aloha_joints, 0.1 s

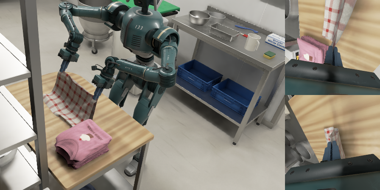R joints 89 46 -100 119 57 -74 -11, 480 -163 956, 46 0 -89, -89 1 -46, 2. L joints 85 46 -95 119 56 -77 -12, 476 155 955, 45 -1 -89, -89 0 -45, 2. Torso joints 422. Base. Camera 1255 1126 1892, -62 -52 -58, -71 69 14
[1.480, 0.800, -1.659, 2.073, 0.985, -1.341, -0.214, 0.02, 1.555, 0.812, -1.745, 2.073, 0.999, -1.291, -0.185, 0.02, 0.422, 0.000, 0.000, 0.000]

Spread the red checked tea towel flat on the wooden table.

[1.443, 0.817, -1.680, 2.129, 0.926, -1.342, -0.163, 0.01, 1.517, 0.824, -1.769, 2.131, 0.920, -1.296, -0.121, 0.00, 0.422, 0.000, 0.000, 0.000]
